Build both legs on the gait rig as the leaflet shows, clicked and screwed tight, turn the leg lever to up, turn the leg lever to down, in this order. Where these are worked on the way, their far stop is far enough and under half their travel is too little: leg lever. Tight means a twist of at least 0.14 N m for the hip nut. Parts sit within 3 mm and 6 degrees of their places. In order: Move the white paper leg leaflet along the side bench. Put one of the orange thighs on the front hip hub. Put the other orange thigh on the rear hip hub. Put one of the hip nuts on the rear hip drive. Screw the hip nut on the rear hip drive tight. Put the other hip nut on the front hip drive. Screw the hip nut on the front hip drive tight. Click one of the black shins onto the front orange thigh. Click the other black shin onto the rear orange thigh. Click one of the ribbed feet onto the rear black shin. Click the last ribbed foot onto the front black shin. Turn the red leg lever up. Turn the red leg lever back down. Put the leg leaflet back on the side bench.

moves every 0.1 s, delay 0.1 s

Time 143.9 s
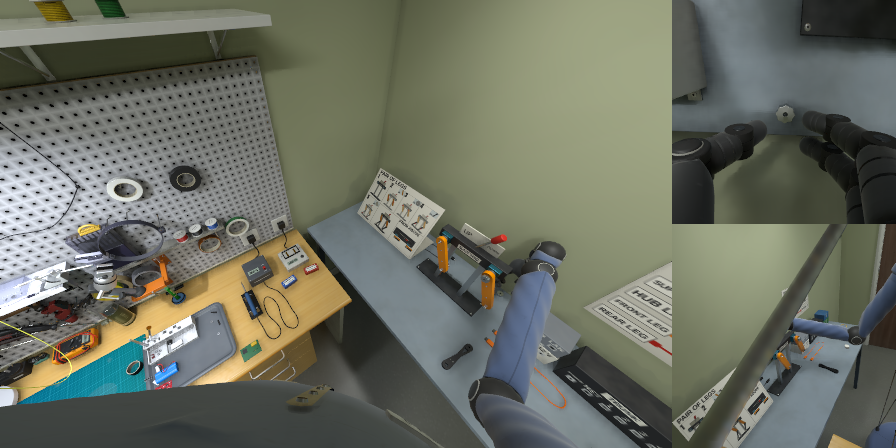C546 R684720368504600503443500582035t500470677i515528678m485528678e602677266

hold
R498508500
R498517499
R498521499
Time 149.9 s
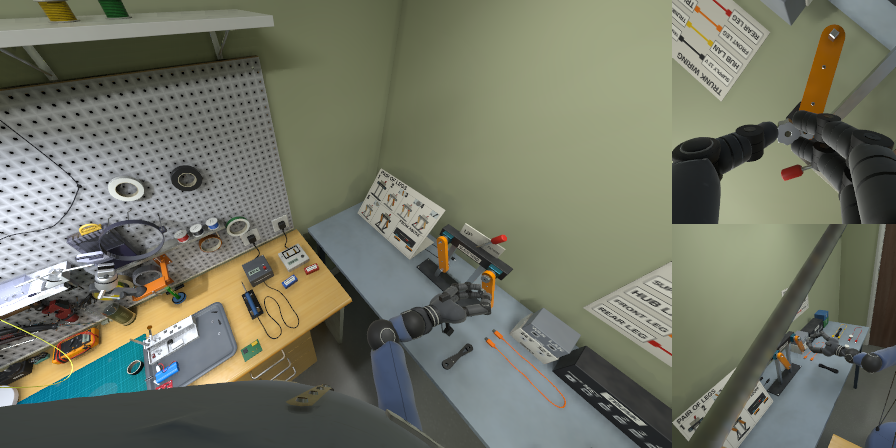C546 R619670336593501537470559575013t500483674i515518676m485519677e550691200

hold
R494500506500497498500e496499495
R489502513500493497500e499499492
R483503522500492498500
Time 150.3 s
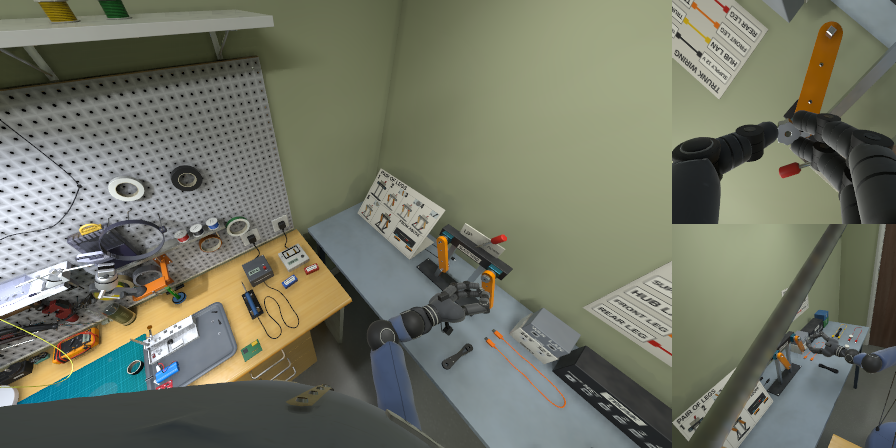C546 R618671338592499539469559574013t500483674i515518676m485519677e550691200

R478501530499491499500
R474497538499492499500
R472493541499493500500
R471489542498494501500e482501531
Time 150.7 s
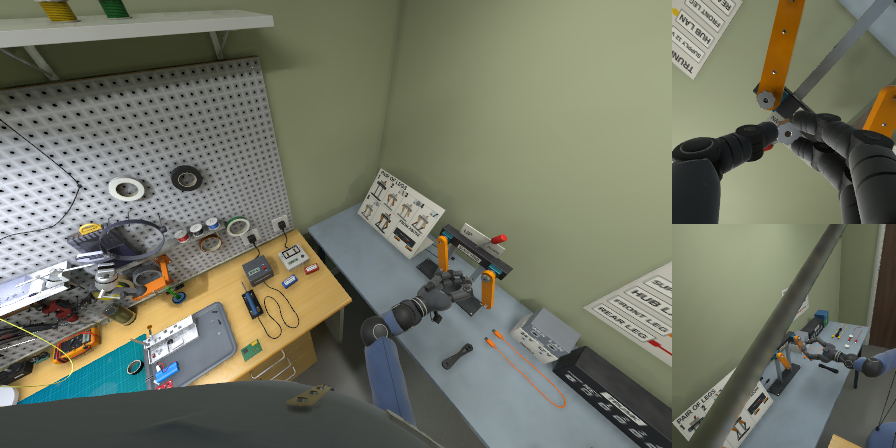C546 R607671354586499550461561569013t500483674i515518676m485519677e548692207

R471487542498496501500e477499534
R472486541499497501500e484499537
R472486541499497500500e499500541
R475489540499496500500e509500541
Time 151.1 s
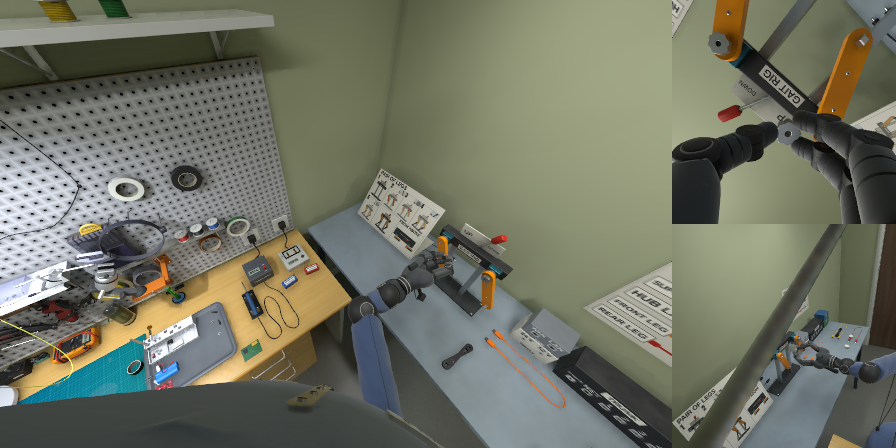C546 R597666370584500554457562566013t500483674i515518676m485519677e541691218

R480493538499497500500e515499539
R488496532499497499500e515499531
R496498524500497499500
R499499513
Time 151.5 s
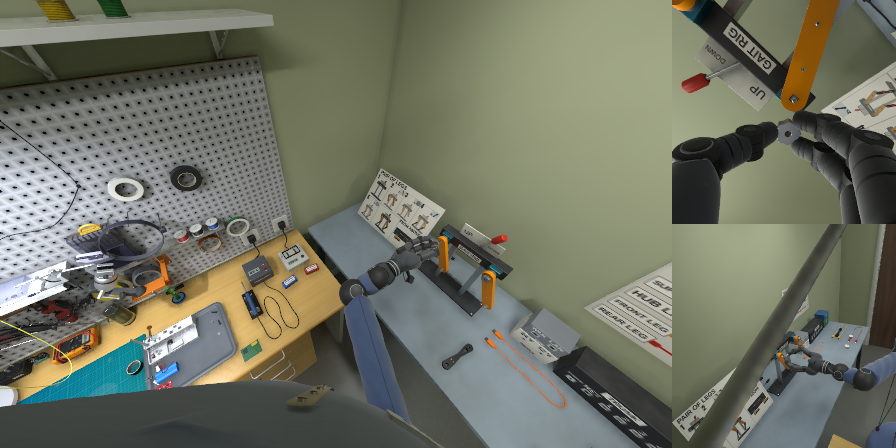C546 R590664384582500557456563564013t500483674i515518676m485519677e545691234

hold
hold
hold
hold
